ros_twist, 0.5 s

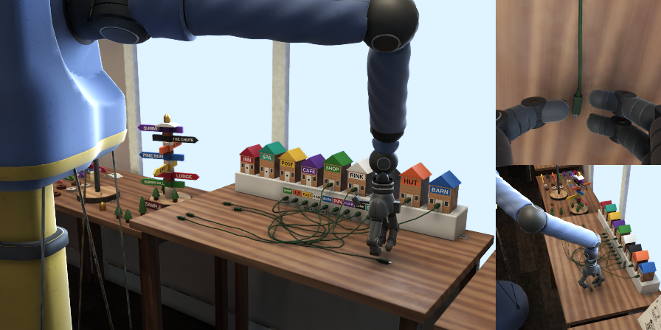R 434 -812 34, -1 -3 -100, 96 -29 0, 20, tips 0 -22 159, 15 20 160, -15 21 160. Base. Camera -1039 -843 649, 93 27 -25, 28 -96 0

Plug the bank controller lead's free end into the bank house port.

twist: {linear: {x: -0.002, y: 0.002, z: -0.016}, angular: {x: 0.00, y: 0.00, z: 0.00}}
gripper: {position: 0.020}
thumb: {thumb_x: 0.000, thumb_y: 0.000, thumb_z: 0.000}
index: {index_x: 0.000, index_y: 0.000, index_z: 0.000}
middle: {middle_x: 0.000, middle_y: 0.000, middle_z: 0.000}
cmd_vel: {linear: {x: 0.000, y: 0.000}, angular: {z: 0.000}}
